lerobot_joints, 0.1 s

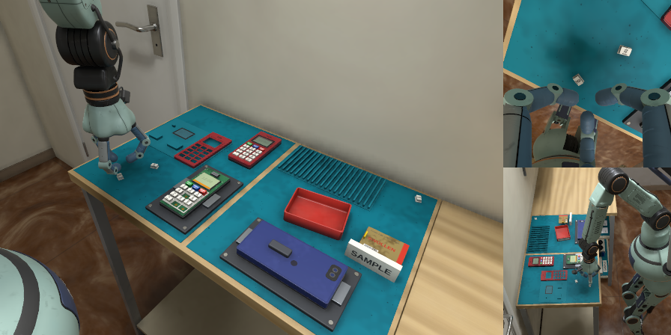R joints -25 30 130 -9 16 119, 327 157 46, 0 0 -100, 7 -100 0, 24, tips 0 -20 132, 17 10 132, -17 10 133. Torso joints 310. Base. Camera 34 -376 471, 66 44 -61, 58 -81 4
{"j1.pos": -24.8, "j2.pos": 30.4, "j3.pos": 129.6, "j4.pos": -8.7, "j5.pos": 15.7, "j6.pos": 119.3, "grip.pos": 17, "thumb_x.pos": 0.0, "thumb_y.pos": -19.7, "thumb_z.pos": 132.1, "index_x.pos": 17.2, "index_y.pos": 9.6, "index_z.pos": 132.5, "middle_x.pos": -17.4, "middle_y.pos": 10.3, "middle_z.pos": 132.6, "t1.pos": 310.0, "forward.pos": 0.0, "left.pos": 0.0, "turn_left.pos": 0.0}

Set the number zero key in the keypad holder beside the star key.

{"j1.pos": -27.0, "j2.pos": 33.2, "j3.pos": 128.5, "j4.pos": -9.4, "j5.pos": 13.6, "j6.pos": 118.7, "grip.pos": 17, "thumb_x.pos": 0.0, "thumb_y.pos": -19.8, "thumb_z.pos": 132.1, "index_x.pos": 17.5, "index_y.pos": 9.6, "index_z.pos": 132.4, "middle_x.pos": -17.5, "middle_y.pos": 10.4, "middle_z.pos": 132.5, "t1.pos": 310.0, "forward.pos": -0.1, "left.pos": 0.3, "turn_left.pos": 0.0}
